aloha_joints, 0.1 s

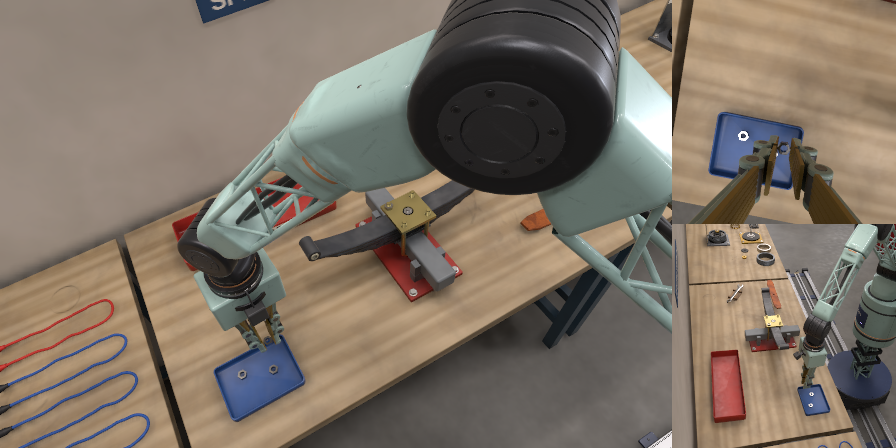R joints -40 46 93 0 40 37, 677 539 90, 1 0 -100, 5 -100 0, 18. Torso joints 158. Base. Camera 224 538 960, 57 -23 -79, -48 -87 -9
[-0.694, 0.802, 1.629, 0.000, 0.703, 0.642, 0.10, 0.158, 0.000, 0.000, 0.000]

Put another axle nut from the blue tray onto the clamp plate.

[-0.657, 0.731, 1.653, 0.003, 0.758, 0.603, 0.00, 0.158, 0.000, 0.000, -0.001]
